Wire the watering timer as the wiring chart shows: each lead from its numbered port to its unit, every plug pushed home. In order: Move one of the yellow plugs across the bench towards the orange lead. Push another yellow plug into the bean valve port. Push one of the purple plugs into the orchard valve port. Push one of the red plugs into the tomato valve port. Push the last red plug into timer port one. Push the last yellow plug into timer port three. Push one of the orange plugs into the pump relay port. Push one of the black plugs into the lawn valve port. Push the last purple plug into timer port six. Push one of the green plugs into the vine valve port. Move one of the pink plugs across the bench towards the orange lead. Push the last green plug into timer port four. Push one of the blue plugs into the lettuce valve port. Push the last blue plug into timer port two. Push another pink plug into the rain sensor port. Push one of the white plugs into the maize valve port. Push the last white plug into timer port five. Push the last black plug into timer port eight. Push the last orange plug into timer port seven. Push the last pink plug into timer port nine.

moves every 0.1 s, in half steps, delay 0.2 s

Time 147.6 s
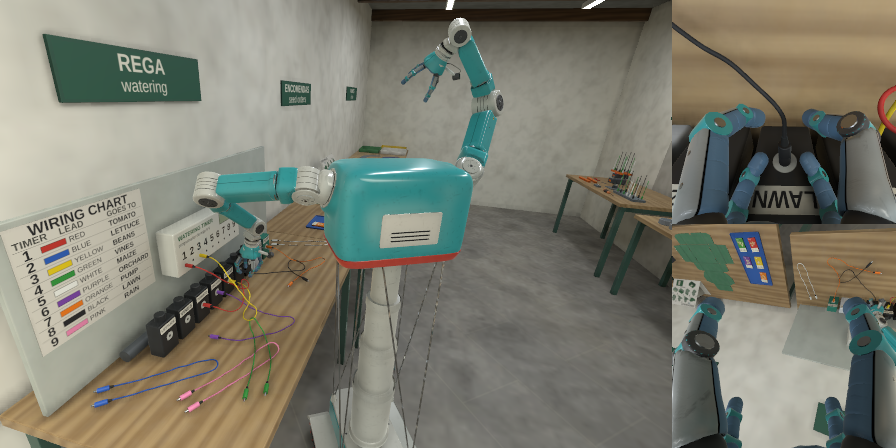C521 R575489587458577548415485449126t500427623i572500623m500572623r428500623e641503581 L415676556482598505551513415050t500531623i532500623m500468623r469500623e404575505

L511432498m500498500
L521416497m500501500
L533400498m500503500
L545392501500502500500m500504500
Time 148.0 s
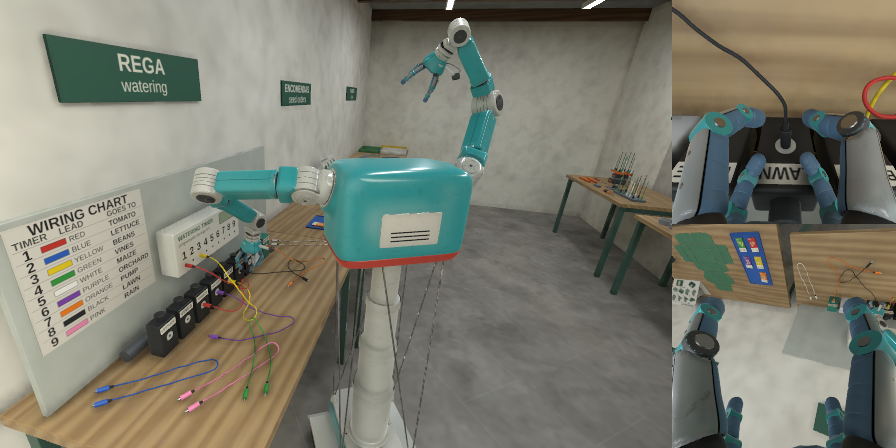C521 R575489587458577548415485449126t500427623i572500623m500572623r428500623e641503581 L417663556482598505552514415053t500531623i532500623m500465624r469500623e403567502

L564396504500506500500
L575406506499512502500
L566416512501524503500
L548424517502534504500e505470518
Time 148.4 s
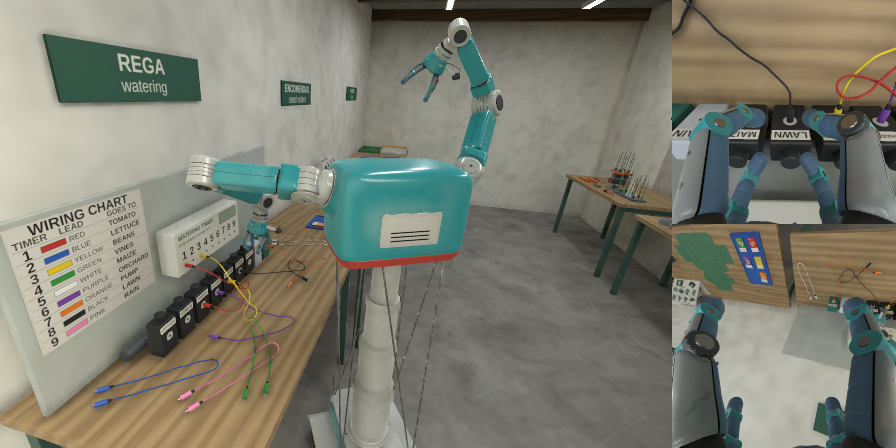C521 R575489587458577548415485449126t500427623i572500623m500572623r428500623e641503581 L428644557482598506549514414050t500531623i532500623m500468624r469500623e403559501

L527438520501534506500e503472514
L515452522501532506500e502484508
L517470518501524503500
L523484513501514503500
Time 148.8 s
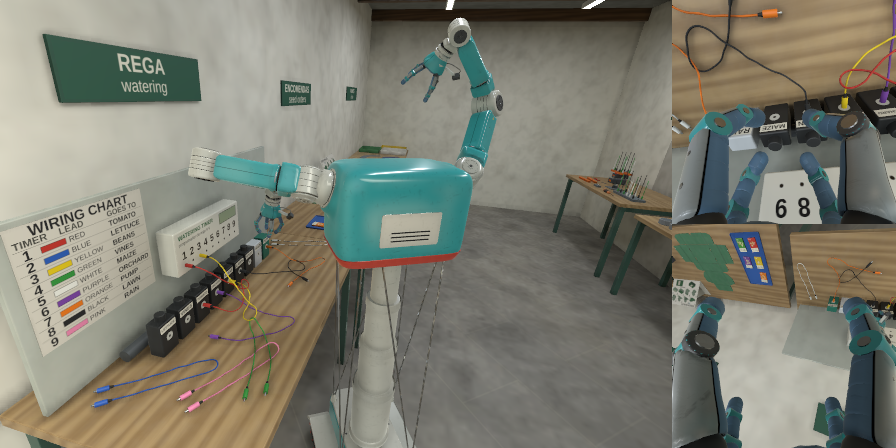C521 R575489587458577548415485449126t500427623i572500623m500572623r428500623e641503581 L437630561480597511527516405049t500531623i532500623m500469623r469500623e404554504

L517492507
L506496502500502500500
hold
hold
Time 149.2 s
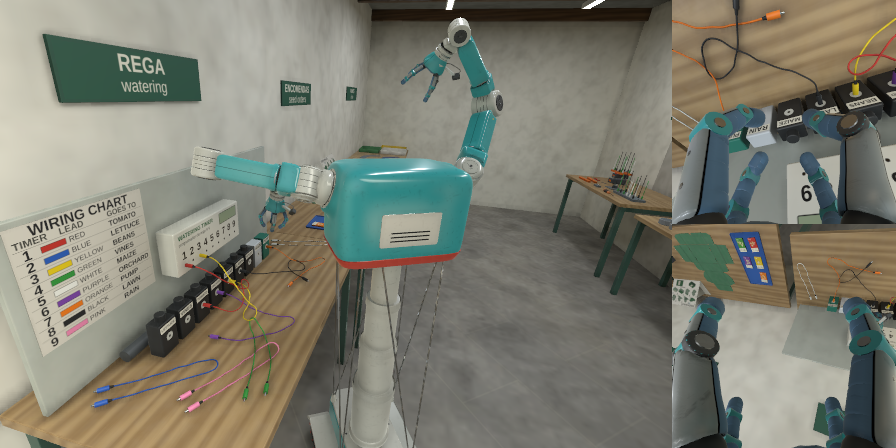C521 R575489587458577548415485449126t500427623i572500623m500572623r428500623e641503581 L440627564480597513518517403049t500531623i532500623m500469623r469500623e404554507

L501496498
hold
R501492498 L500492500
R501480498e500482500 L500480500e498502496
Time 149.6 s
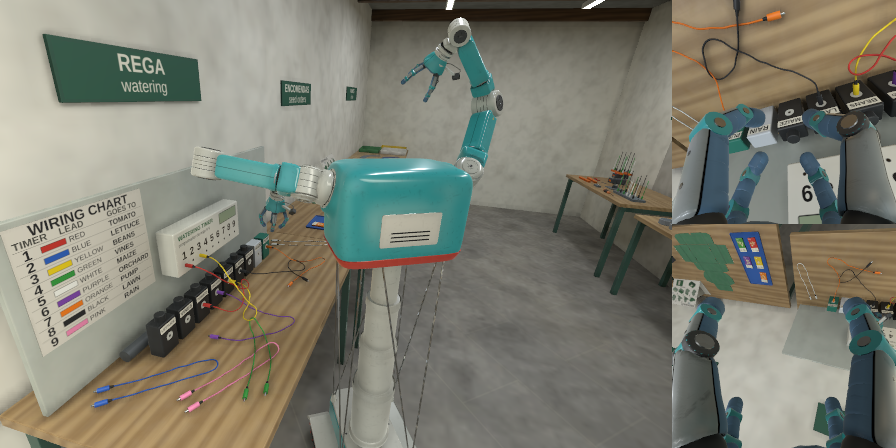C521 R575489587458577548415485449126t500427623i572500623m500572623r428500623e641503581 L440627564480597513518517403049t500531623i532500623m500469623r469500623e404554506

R499462497e502466501 L501462498e496496492
R499450497e500454500 L501452498e496486492
R502448497e497454498 L501448498e498480492
R501450498e497456498 L501450498e498482492
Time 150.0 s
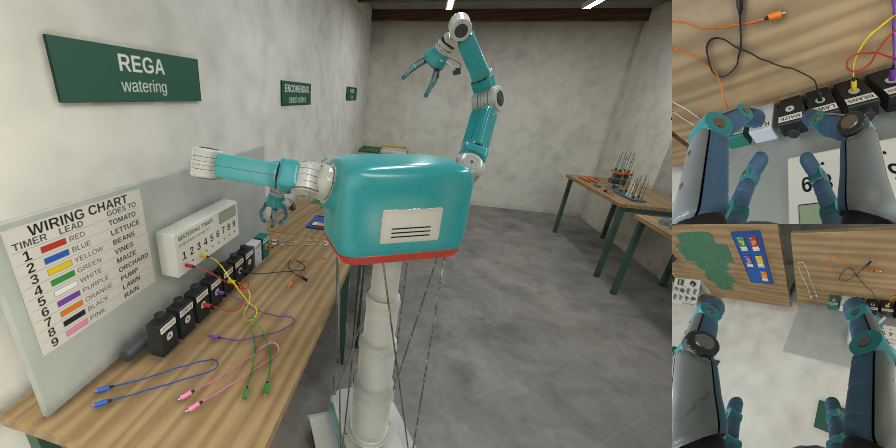C521 R575482587457577548415485449126t500427623i572500623m500572623r428500623e641497581 L440620564480597513518517403049t500531623i532500623m500469623r469500623e404553505

R501458498e502460501 L501458498e499486494
R501474498e507472504 L498474499e499496494
Le499504497
hold
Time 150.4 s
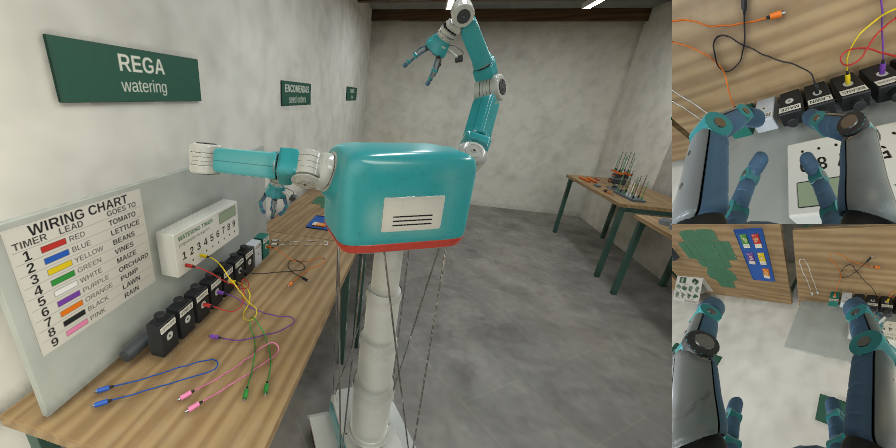C521 R575474587458577548415485449126t500427623i572500623m500572623r428500623e641488581 L440612564480597513518517403049t500531623i532500623m500469623r469500623e403550504

hold
hold
L501496498
B498500499
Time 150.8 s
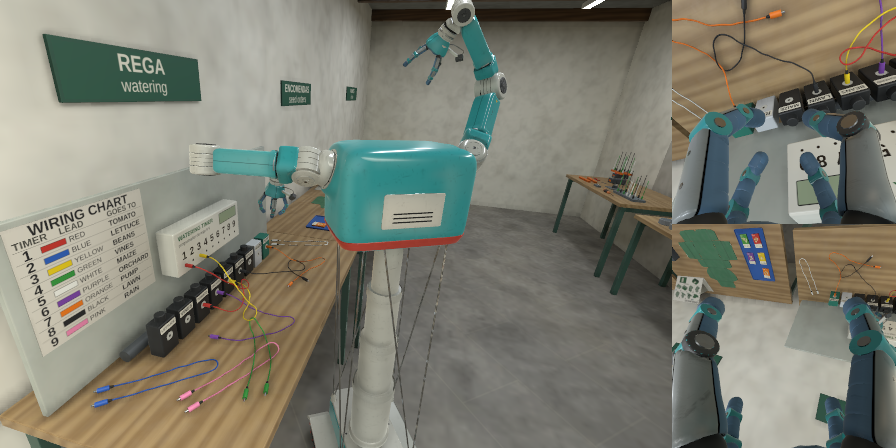C521 R575474587458577548415485449126t500427623i572500623m500572623r428500623e641488581 L440612564479597513518517403049t500531623i532500623m500469623r469500623e403550504

B491500495
R501496496 B481500489
B470500483
B461500479
